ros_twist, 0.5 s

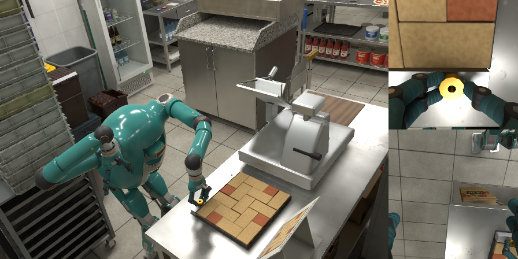R 271 -359 261, 0 0 -100, 0 100 0, 126, tips 0 -75 146, 12 74 147, -12 74 147. L 511 -147 53, 0 0 -100, -21 -98 0, 21, tips 0 19 145, 12 -19 146, -12 -19 146. Base. Camera 1203 -1008 1190, -51 66 -56, 83 54 -12

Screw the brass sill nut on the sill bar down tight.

right_twist: {linear: {x: 0.000, y: 0.000, z: 0.000}, angular: {x: 0.00, y: 0.00, z: 0.00}}
right_gripper: {position: 0.126}
right_thumb: {thumb_x: 0.000, thumb_y: 0.000, thumb_z: 0.000}
right_index: {index_x: 0.000, index_y: 0.000, index_z: 0.000}
right_middle: {middle_x: 0.000, middle_y: 0.000, middle_z: 0.000}
left_twist: {linear: {x: -0.001, y: 0.002, z: 0.000}, angular: {x: 0.00, y: 0.01, z: -2.17}}
left_gripper: {position: 0.007}
left_thumb: {thumb_x: 0.000, thumb_y: 0.000, thumb_z: 0.000}
left_index: {index_x: 0.000, index_y: 0.000, index_z: 0.000}
left_middle: {middle_x: 0.000, middle_y: 0.000, middle_z: 0.000}
cmd_vel: {linear: {x: 0.000, y: 0.000}, angular: {z: 0.000}}
